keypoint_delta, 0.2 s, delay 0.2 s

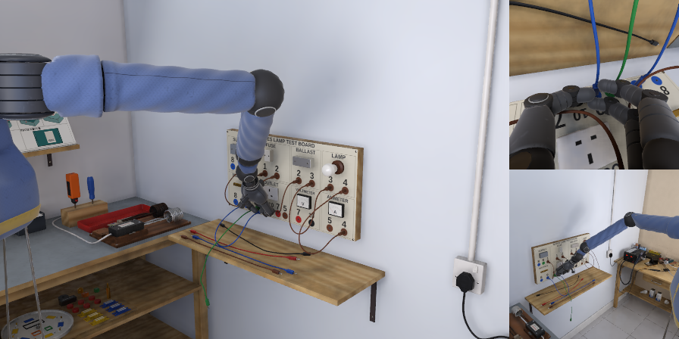R 16 638 1941, 18 75 63, -72 -33 61, 0, tips 0 -10 159, 15 15 163, -15 0 158. Base. Camera 1577, 0 24 97, 100 1 0

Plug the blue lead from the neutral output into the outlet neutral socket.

R502499502501500499501500499t500519486i500478487m500489493 B500500500
